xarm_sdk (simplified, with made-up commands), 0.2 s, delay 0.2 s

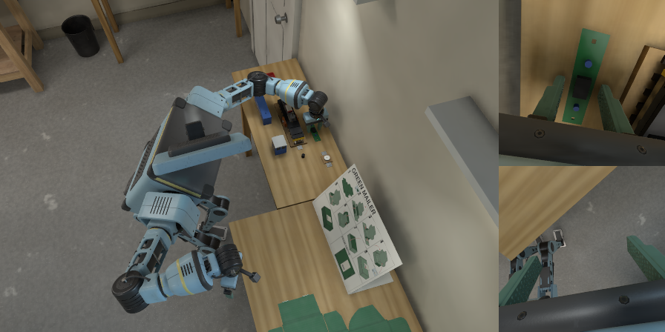R 349 -421 270, 0 0 -100, 0 -100 0, 110. L 542 437 17, 1 0 -100, -89 -45 -1, 44. Base. Camera 535 -773 1645, -14 50 -86, 98 20 -4
right.set_servo_cartesian([349.3, -421.2, 269.7, -179.9, 0.0, 0.0])
right.set_gripper_position(850)
left.set_servo_cartesian([542.0, 436.9, 16.9, -179.6, 0.0, -63.1])
left.set_gripper_position(339)
base.move(0.0, 0.0, 0.0)

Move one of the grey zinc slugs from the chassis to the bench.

left.set_servo_cartesian([534.0, 436.9, 77.7, -179.6, 0.0, -63.1])
base.move(0.0, 0.1, 0.0)
